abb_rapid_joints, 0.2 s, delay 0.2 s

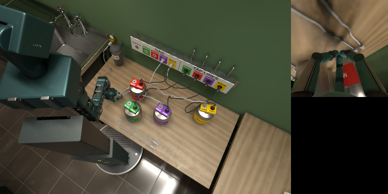R joints 6 -8 89 -5 -100 44, 303 -109 53, 14 -53 -84, 68 -56 47, 4, tips 0 -12 152, 8 5 153, -8 5 153. Torso joints 822. Base. Camera -261 -323 1293, 41 1 -91, -3 -100 -2
MoveAbsJ [6.3,-7.9,89.1,-4.6,-100.3,44.0], vmax, fine, tool0;
g_MoveTo 3.9;
Set_thumb [0.0,-11.7,151.6];
Set_index [8.3,4.8,153.4];
Set_middle [-8.3,4.8,153.3];
Set_torso [822.4];
Set_base [0.0,0.0,0.0];

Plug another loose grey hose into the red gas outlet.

MoveAbsJ [14.2,-1.8,78.0,-7.1,-94.4,36.8], vmax, fine, tool0;
g_MoveTo 0.6;
Set_thumb [0.0,-7.8,151.8];
Set_index [5.8,3.5,152.9];
Set_middle [-6.3,3.8,153.3];
Set_base [-0.1,0.0,0.0];
